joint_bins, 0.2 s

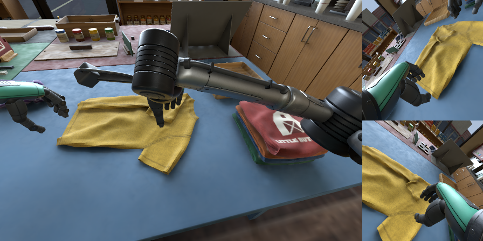R joints 94 24 -72 118 43 -107 84, 502 4 105, 7 -1 -100, 99 -10 7, 45, tips 15 17 124, 21 76 125, 4 77 125, -13 77 121, -28 79 109. L joints 101 86 -80 116 95 -54 -3, 521 292 84, 5 -4 -100, -84 55 -6, 46, tips 15 -17 124, 21 -77 125, 4 -77 125, -13 -77 122, -28 -79 109. Torso joints 141. Base. Head -6 30. Camera 205 -9 378, 70 -9 -71, -10 -99 3

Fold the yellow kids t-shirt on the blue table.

132 131 124 134 132 130 132 119 128 128 128 128 128 128 128 128 128 128 128 128 128 128 128 127 129 128 129 128 129 128 121 128 128 128 128 128 128 128 128 128 128 128 128 128 128 128 128 128 128 128 128 128
